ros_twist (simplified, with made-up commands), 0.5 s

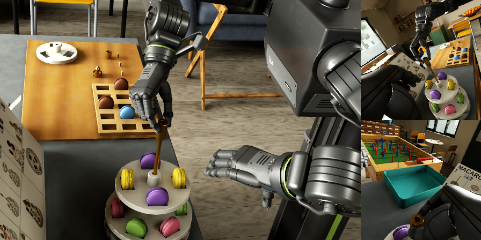R 437 190 275, -30 39 -87, 80 60 0, 8, tips 13 24 104, 13 51 106, 6 37 56, -8 35 50, -18 34 45. L 336 376 298, -3 -36 -93, -66 71 -25, 81, tips 13 10 103, 18 -89 104, 3 -90 105, -11 -90 102, -24 -88 86. Base. Camera 616 906 804, -24 -79 -57, -97 19 14

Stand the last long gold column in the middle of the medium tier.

right_twist: {linear: {x: 0.000, y: -0.001, z: -0.133}, angular: {x: 0.00, y: 0.00, z: 0.00}}
right_gripper: {position: 0.000}
right_thumb: {thumb_x: 0.000, thumb_y: 0.000, thumb_z: 0.000}
right_index: {index_x: 0.000, index_y: 0.000, index_z: 0.000}
right_middle: {middle_x: 0.000, middle_y: 0.000, middle_z: 0.000}
right_ring: {ring_x: 0.000, ring_y: 0.000, ring_z: 0.000}
right_little: {little_x: 0.000, little_y: 0.000, little_z: 0.000}
left_twist: {linear: {x: 0.000, y: 0.000, z: 0.000}, angular: {x: 0.00, y: 0.00, z: 0.00}}
left_gripper: {position: 0.081}
left_thumb: {thumb_x: 0.000, thumb_y: 0.000, thumb_z: 0.000}
left_index: {index_x: 0.000, index_y: 0.000, index_z: 0.000}
left_middle: {middle_x: 0.000, middle_y: 0.000, middle_z: 0.000}
left_ring: {ring_x: 0.000, ring_y: 0.000, ring_z: 0.000}
left_little: {little_x: 0.000, little_y: 0.000, little_z: 0.000}
cmd_vel: {linear: {x: 0.000, y: 0.000}, angular: {z: 0.000}}
